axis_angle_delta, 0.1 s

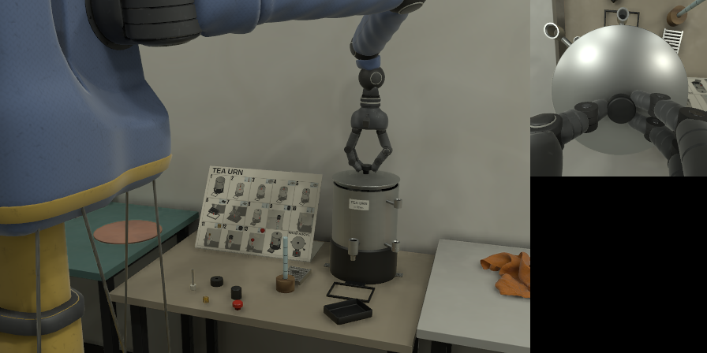R 919 -333 348, -2 1 -100, -14 99 1, 24, tips 0 -23 176, 15 24 178, -15 23 177. Base. Camera -774 -906 779, 85 46 -26, 48 -88 -1

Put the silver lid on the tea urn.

position: 0.0 -0.1 -0.5; rotation: -0.26 0.28 -0.92 0.1; gripper: 0.9; thumb: 0.0 2.3 -1.0; index: 0.0 -2.0 -0.7; middle: 0.0 -1.8 -0.7
base: 0.0 0.0 0.0
